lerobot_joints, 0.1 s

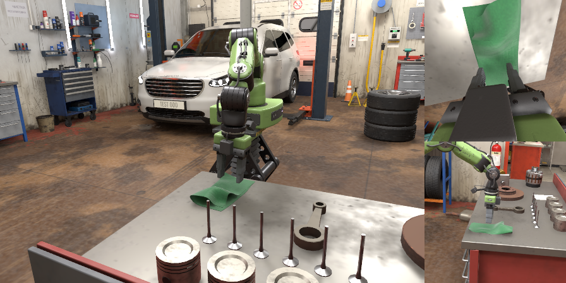R joints 73 68 3 63 12 51 11, 157 -505 51, -8 1 -100, -100 3 8, 49. Torso joints 328. Camera 519 -1287 410, -45 85 -29, 89 46 -3
{"j1.pos": 73.1, "j2.pos": 67.5, "j3.pos": 3.4, "j4.pos": 63.0, "j5.pos": 11.5, "j6.pos": 50.7, "j7.pos": 11.4, "grip.pos": 52, "t1.pos": 327.5}

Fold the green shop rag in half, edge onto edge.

{"j1.pos": 77.8, "j2.pos": 67.7, "j3.pos": 6.0, "j4.pos": 67.1, "j5.pos": 8.4, "j6.pos": 45.2, "j7.pos": 10.5, "grip.pos": 56, "t1.pos": 327.5}
